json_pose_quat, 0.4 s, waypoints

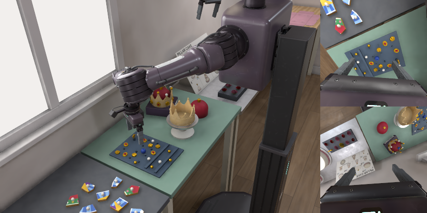R 421 -373 492, 20 7 -98, 29 95 13, 110. L 424 288 148, 0 0 -100, 88 -47 0, 110. Base. Camera -296 1084 966, 49 -68 -54, -83 -56 -5
{"right": {"position": [0.421, -0.373, 0.492], "rotation": [0.094, 0.154, 0.982, 0.049], "gripper": 0.110}, "left": {"position": [0.424, 0.288, 0.148], "rotation": [0.001, -0.856, -0.517, 0.002], "gripper": 0.110}, "base": [0.000, 0.000, 0.000]}

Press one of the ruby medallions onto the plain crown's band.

{"right": {"position": [0.410, -0.361, 0.441], "rotation": [0.100, 0.162, 0.973, 0.134]}}
